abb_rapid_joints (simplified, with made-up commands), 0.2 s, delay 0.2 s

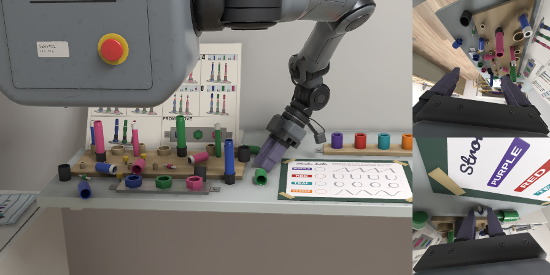R joints 82 32 -128 62 -43 52 9, 494 -225 20, -33 55 -77, -86 -52 0, 28. L joints 100 52 -115 96 -59 41 23, 456 214 198, -27 -55 -79, 90 -43 0, 94. Torso joints 607. Base. Camera -1018 -364 621, 93 17 -33, 17 -98 -4
T_ROB_R: MoveAbsJ [82.3,32.0,-127.7,62.4,-43.3,51.7,9.4], v10, fine, tool0;
T_ROB_R: g_MoveTo 27.7;
T_ROB_L: MoveAbsJ [100.4,51.9,-114.7,95.8,-59.0,40.6,23.4], v10, fine, tool0;
T_ROB_L: g_MoveTo 94.0;
Set_torso [606.6];
Set_base [0.0,0.0,0.0];

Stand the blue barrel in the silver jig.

T_ROB_R: MoveAbsJ [86.4,35.5,-126.4,70.7,-45.4,46.1,10.4], v200, fine, tool0;
Set_base [-0.1,-0.2,0.0];
